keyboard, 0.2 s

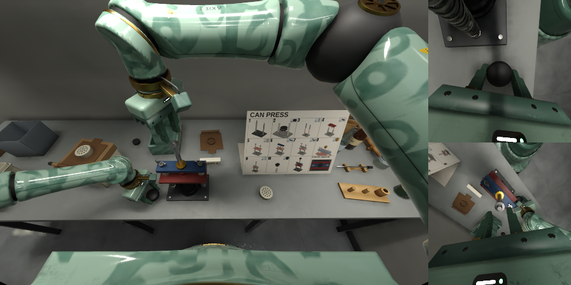R -112 277 252, 1 100 -1, -51 -1 -86, 30. L -258 623 211, 26 96 -7, -26 0 -97, 50. Base. Head 0 52. Camera 1427, 0 78 62, 100 0 0

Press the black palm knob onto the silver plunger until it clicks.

L> x10
